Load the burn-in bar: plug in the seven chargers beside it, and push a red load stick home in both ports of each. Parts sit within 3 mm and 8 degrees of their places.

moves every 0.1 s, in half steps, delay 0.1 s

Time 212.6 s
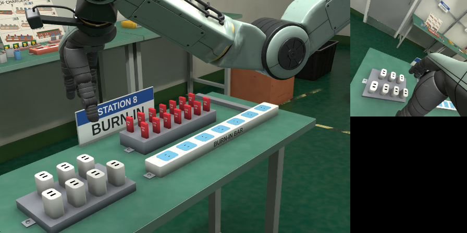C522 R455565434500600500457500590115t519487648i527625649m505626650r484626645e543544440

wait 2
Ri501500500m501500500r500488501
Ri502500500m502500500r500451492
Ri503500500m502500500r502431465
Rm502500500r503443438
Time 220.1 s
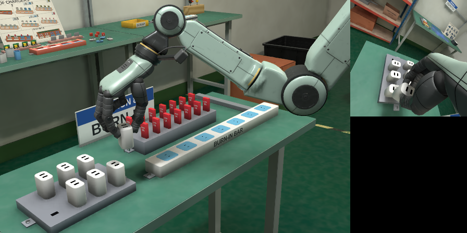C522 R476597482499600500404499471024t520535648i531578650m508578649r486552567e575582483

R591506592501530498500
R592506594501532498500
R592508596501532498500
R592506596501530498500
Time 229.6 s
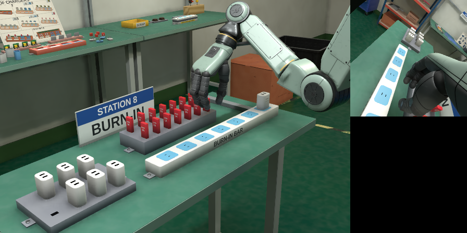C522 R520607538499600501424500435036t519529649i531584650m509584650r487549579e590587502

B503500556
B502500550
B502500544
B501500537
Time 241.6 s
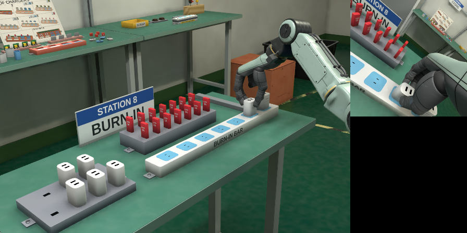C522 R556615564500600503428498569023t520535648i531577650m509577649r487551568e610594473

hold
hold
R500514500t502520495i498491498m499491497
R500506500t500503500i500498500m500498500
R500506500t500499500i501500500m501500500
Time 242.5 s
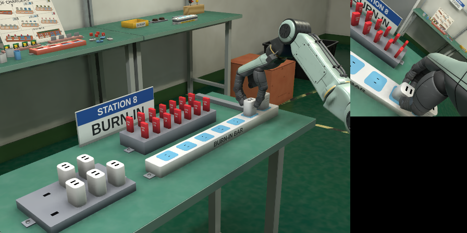C522 R556615564501600502428499569029t520532648i531580650m509580650r487551568e610594473

Rt500495500i500505499m500505499r500498505
Rr500499506
R500498500t500499500i500501500m499502500r500499506
R500492500r500499506
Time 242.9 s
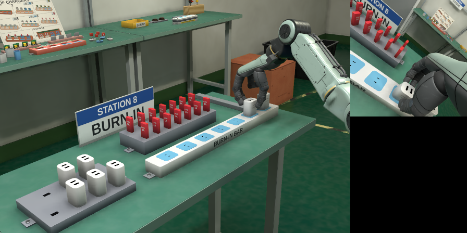C522 R556615564501600502428499569038t519528648i531585649m509584649r487550574e610594473

R498482501r500499505
R496464497r500499504
R491450491500498500500
R469456471500490500500
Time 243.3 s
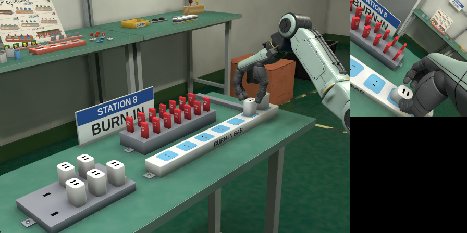C522 R554607562500600502427499568037t519528648i531584650m508584650r487548579e608594476

R446474446498480501500
R426490426498472501500
R414498415500466500500
R411502409500462500500
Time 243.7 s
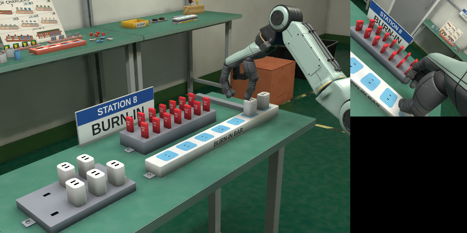C522 R540605548500600502415499553037t519528648i531584650m508584650r487548579e608594475

R410502407498462501500
R408504408496462502500
R408504408496462502500
R408502408498462501500
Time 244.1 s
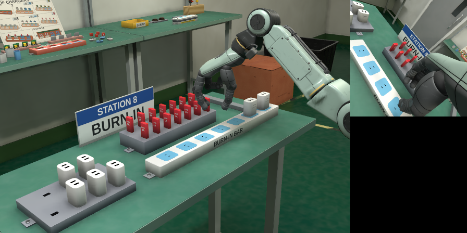C522 R518605525501600502403500524037t519528648i531584650m508584650r487548579e604594475

R408502408498462501500
R408502408498462501500
R407502409496462502500
R407502409496464502500
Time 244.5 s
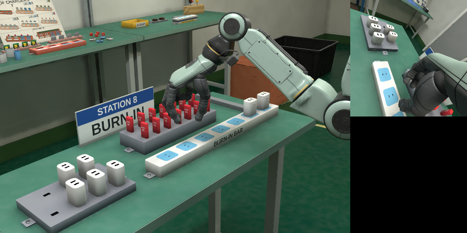C522 R500605508501600502400501499037t519528648i531584650m508584650r487548579e595592478

R408502408498462501500
R408502408499462503500
R407502411497462504500
R407502409496462502500
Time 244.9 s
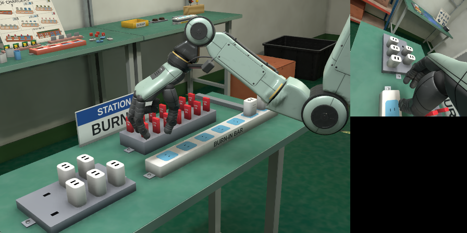C522 R480606487501600501405501470037t519528648i531584650m508584650r487548579e580589479

R407500409498464501500
R409500410499464503500
R413502413497464504500
R418502419496468502500
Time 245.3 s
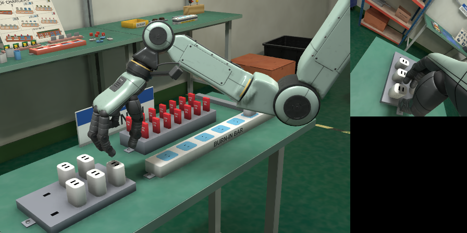C522 R458606465501600501418501442037t519528648i531584650m508584650r487548579e561581476

R424502427498470501500
R435506436499474503500
R443512445499480503500
R457524460499488503500
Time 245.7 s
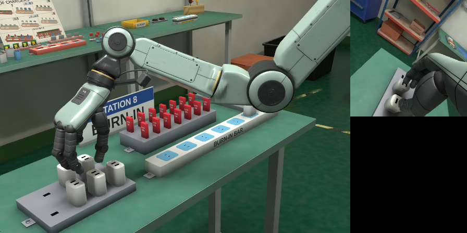C522 R444608451501600501430501429037t519528648i531584650m508584650r487548579e546571473

R470534474
R486540489
R496534500
R501526502498500501500
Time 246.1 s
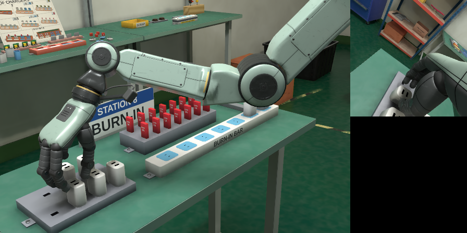C522 R442616449501600501431501428037t519528648i531584650m508584650r487548579e544569471

R501514502
R501508502
hold
Rt500500501
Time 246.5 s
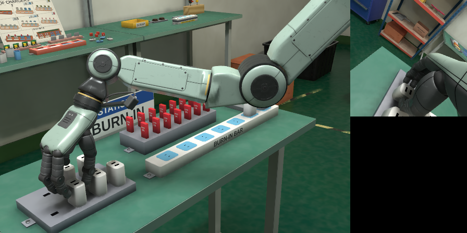C522 R442618449500600500431500428037t519528649i531584650m508584650r487548579e544569472

hold
Ri499498500m500499500
Rt500504500i499495500m500496500
Rt500506500i500495500m500496500
Rt500506500i500495500m500496500
Rt500505500i500495500m500496500
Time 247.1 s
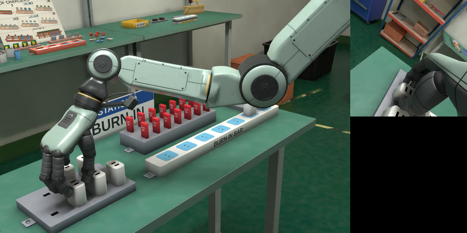C522 R442618449500600500431500428028t519532649i531580650m508581650r487548579e544570472

Rt500500499i500500499m500499500
Rt501512496i499494498m500496498r500500499
Rt502525492i498489497m500491496r500500497
R500496500t503533488i498484495m499486494r500500496
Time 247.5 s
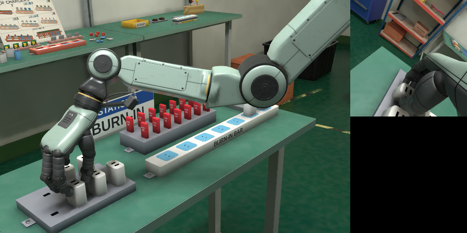C522 R442618449500600500431500428025t519535648i531578650m508579649r487548578e544570472

R500482500t503531489
R500464500r500500497
R500436500r500500497
R501414502r500500497
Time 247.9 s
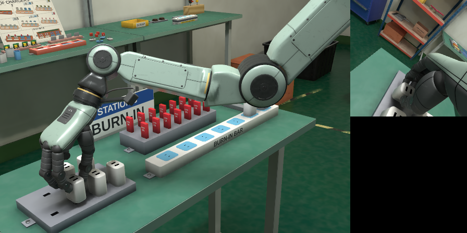C522 R442610449500600500431500428024t519536648i531578650m507579649r487549574e544569472

R511418510500504500500r500501497
R524440522500512500500
R545466545500522500500r500501497
R564488567499530498500
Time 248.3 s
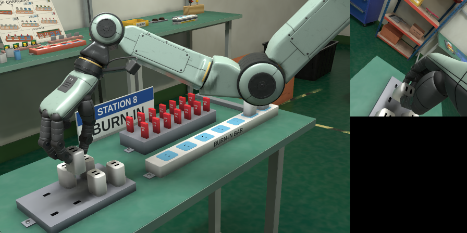C522 R445596453499600500426499433024t519536648i531578650m507579649r487549571e547571473

R579502580499536498500
R587506587501538497500r500501498
R591508590501540497500
R591508590501540497500
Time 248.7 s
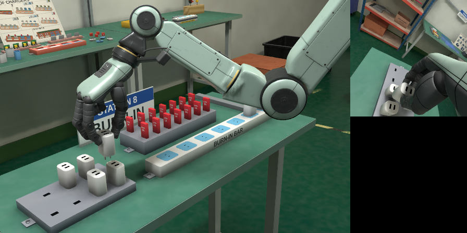C522 R463596470499600500411499455024t519536648i531578650m507579649r487550568e564583477

R591508590501540497500
R589508591501542497500
R589508591501542497500
R591508590501540497500
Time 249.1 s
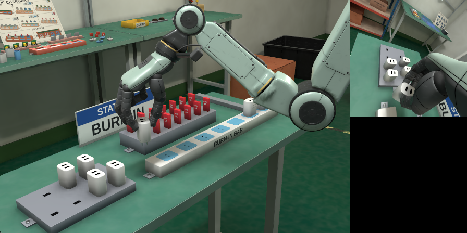C522 R485598493499600499401499489024t519536648i531578650m507579649r487551567e582590479

R591508590501540497500t505529490r500501500
R591508590501542497500
R589508591502542499500
R589508591502540499500
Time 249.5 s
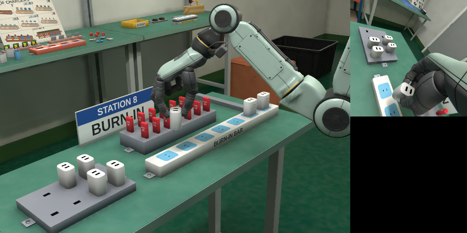C522 R502599510499600499401499516024t520535648i531578650m507579649r487552567e596593477

R591508590501540497500
R591508590501542497500
R587508587503540496500
R580508582503538496500
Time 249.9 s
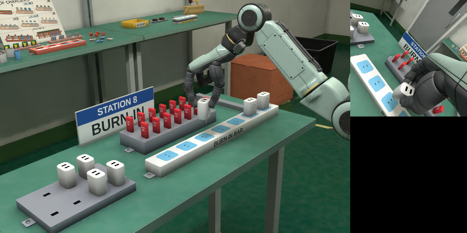C522 R522600529499600499411499546024t520535648i531578650m507579649r487552567e605594475

R572508574501534497500
R564510567501528497500
R554514554501522497500
R544518543502516499500
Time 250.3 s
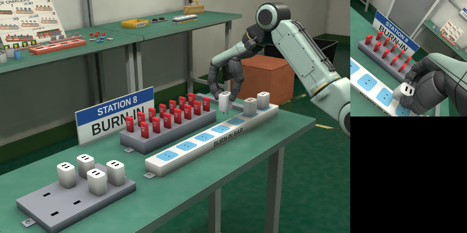C522 R537602545499600499424500565024t520535648i531578650m507579649r487552567e607594474

R530524530502510499500
R517528518
R509524509
R501516502
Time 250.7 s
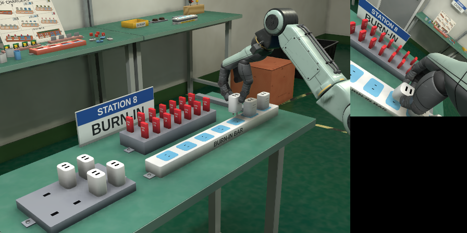C522 R543607550500600499428500569024t520535648i531578650m507579649r487552567e609594472

hold
R500502500
hold
hold
hold
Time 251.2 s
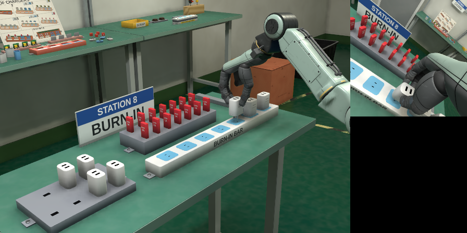C522 R543609551500600500428500569024t520535648i531578650m507579649r487552567e610594471

R500504500500502500500
R500508500
R500510500500502500500t503529490i498484495
R500510500
R500510500
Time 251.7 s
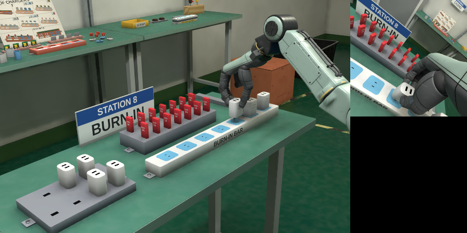C522 R543611551500600500429500571024t519535648i531578650m507579649r487552567e610594470

R502510499
R502510499
R500512500
R500514500
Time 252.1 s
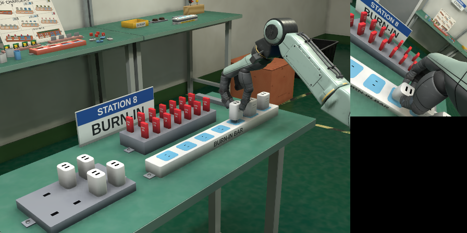C522 R543613551500600500429500571024t519536648i531578650m507579649r487552567e611594469

R500514500
R500514500
R500518500
R500520500
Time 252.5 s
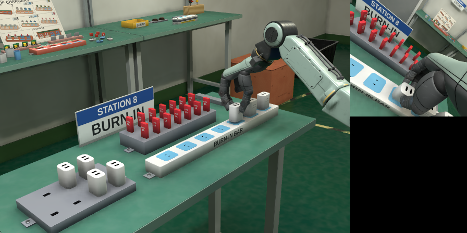C522 R543615551500600500429500571024t519535648i531578650m507579649r487552567e611594469

R500520500
R500522500
R500524500
R500524500t504531489i498485496
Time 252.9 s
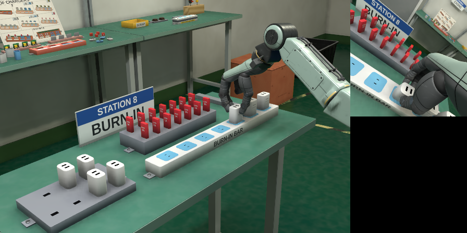C522 R543615551499600501429499571023t519535648i531577649m507578648r487552567e612594468

hold
hold
R500514500t502516496i499493498m500493498
R500506500t500499500i500500499m500499500
R498506501i500500499m500500499
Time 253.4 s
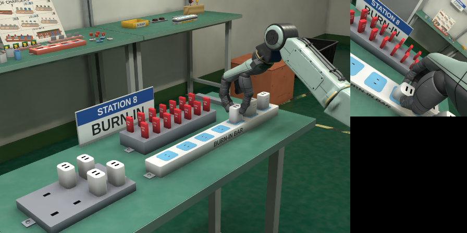C522 R543615551500600500429500571025t519534648i531578649m508579649r487552567e612594468

R500506500i500501500m500501500
Rt500501500
Rt500500499i500501500m500501500
Rt500497500i500504500m500504500
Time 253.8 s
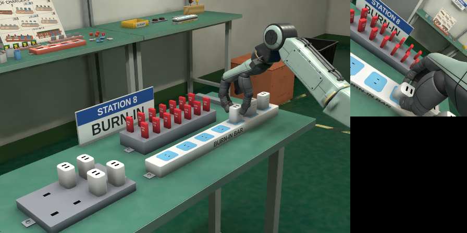C522 R543616551500600500429500571028t519533648i531580649m508581649r487552567e612594468

hold
Rt500497500r500499501
R500498500r500498506
R500494500m500500501
